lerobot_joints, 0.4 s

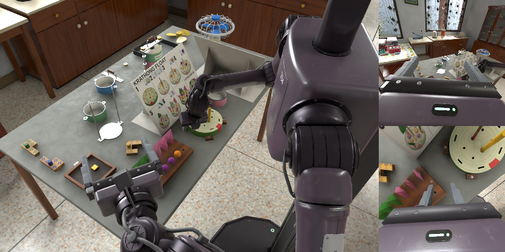R joints -1 34 -19 102 -65 -77 -29, 405 -278 132, 21 -27 -94, -88 -47 -6, 39. L joints -10 48 42 124 -62 28 -116, 457 259 590, 57 -82 -7, -82 -58 0, 110. Torso joints 887. Base. Camera 246 594 1041, 13 -69 -71, -98 -19 0
{"right_j1.pos": -0.9, "right_j2.pos": 33.8, "right_j3.pos": -18.6, "right_j4.pos": 102.4, "right_j5.pos": -64.7, "right_j6.pos": -76.6, "right_j7.pos": -29.2, "right_grip.pos": 35, "left_j1.pos": -10.4, "left_j2.pos": 47.6, "left_j3.pos": 41.9, "left_j4.pos": 123.9, "left_j5.pos": -61.8, "left_j6.pos": 28.4, "left_j7.pos": -116.2, "left_grip.pos": 100, "t1.pos": 887.5, "forward.pos": 0.0, "left.pos": 0.0, "turn_left.pos": 0.0}

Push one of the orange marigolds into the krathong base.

{"right_j1.pos": 9.0, "right_j2.pos": 26.9, "right_j3.pos": -33.1, "right_j4.pos": 90.5, "right_j5.pos": -51.8, "right_j6.pos": -77.0, "right_j7.pos": -28.5, "right_grip.pos": 35, "left_j1.pos": -10.5, "left_j2.pos": 47.6, "left_j3.pos": 41.9, "left_j4.pos": 123.9, "left_j5.pos": -61.8, "left_j6.pos": 28.4, "left_j7.pos": -116.2, "left_grip.pos": 100, "t1.pos": 887.5, "forward.pos": 0.0, "left.pos": 0.0, "turn_left.pos": 0.0}
